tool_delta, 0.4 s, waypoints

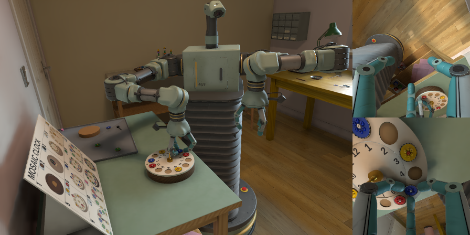R -19 532 891, 0 100 1, 59 -1 81, 30, tips 0 -24 133, 21 11 132, -20 10 132. L 268 421 861, 0 100 0, 24 0 -97, 80, tips 0 48 147, 42 -24 147, -41 -24 146. Base. Camera 1368, -2 39 92, 100 6 0

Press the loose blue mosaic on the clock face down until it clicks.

R500500493500500500490t500506500i496498500m504498500 L500500500500500500501t500500500i500500500m500501500 B500500500
